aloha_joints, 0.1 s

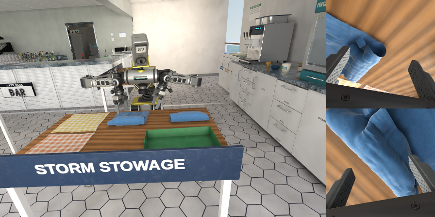R joints 96 36 -89 108 93 -89 6, 420 -105 909, 6 4 -100, -91 41 -4, 85. L joints 80 55 -69 118 96 -80 -9, 410 136 934, 13 -40 -91, 95 32 0, 92. Torso joints 321. Base. Camera 1579 246 1377, -93 -4 -38, -2 100 -6
[1.404, 0.965, -1.198, 2.061, 1.670, -1.390, -0.160, 0.83, 1.677, 0.629, -1.556, 1.888, 1.631, -1.560, 0.113, 0.77, 0.321, 0.000, 0.000, 0.000]

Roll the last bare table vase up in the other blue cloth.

[1.403, 0.984, -1.205, 2.026, 1.731, -1.399, -0.330, 0.83, 1.668, 0.583, -1.555, 1.832, 1.641, -1.574, -0.035, 0.79, 0.323, 0.000, 0.000, 0.000]
